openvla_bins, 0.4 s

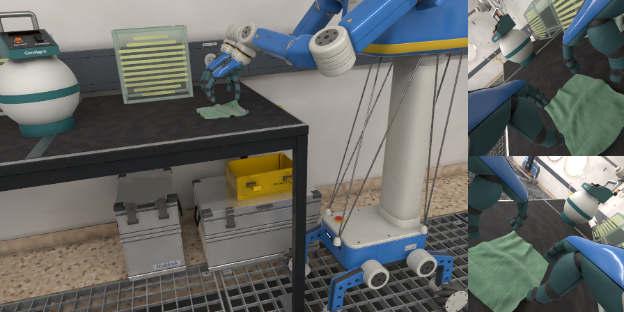R -60 -252 1361, 9 95 29, -93 18 -31, 69, tips 15 5 125, 21 89 126, 4 89 125. L -31 -205 1242, 6 88 47, 100 -8 3, 68, tips 15 -6 125, 21 -89 126, 4 -89 125. Base. Camera 1172, -6 -93 -37

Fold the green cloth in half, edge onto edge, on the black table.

141 136 125 125 76 110 110 128 137 128 128 119 128 128 119 128 142 130 138 129 173 149 130 128 120 128 128 133 128 128 131 128 128 128 128
